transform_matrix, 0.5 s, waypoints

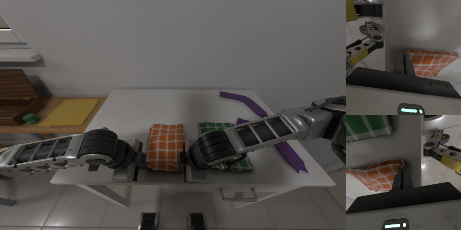R 282 -35 173, 17 25 -95, -98 1 -17, 4. L 284 102 173, 17 -26 -95, 98 -1 17, 4. Base. Head 0 45. Camera 121 0 592, 71 0 -71, 0 -100 0
right matrix: 0.032 -0.985 0.170 0.282 -0.967 0.013 0.255 -0.035 -0.253 -0.173 -0.952 0.173; gripper: 0.004
left matrix: 0.051 0.985 0.167 0.284 0.965 -0.006 -0.261 0.102 -0.256 0.174 -0.951 0.173; gripper: 0.004
base: 0.000 0.000 0.000
head: 0.001 0.783

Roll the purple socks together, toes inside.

right matrix: 0.037 -0.984 0.176 0.285 -0.968 0.009 0.253 -0.058 -0.250 -0.180 -0.951 0.218; gripper: 0.047
left matrix: 0.090 0.991 0.096 0.288 0.966 -0.063 -0.252 0.120 -0.244 0.116 -0.963 0.217; gripper: 0.049
head: 0.002 0.781
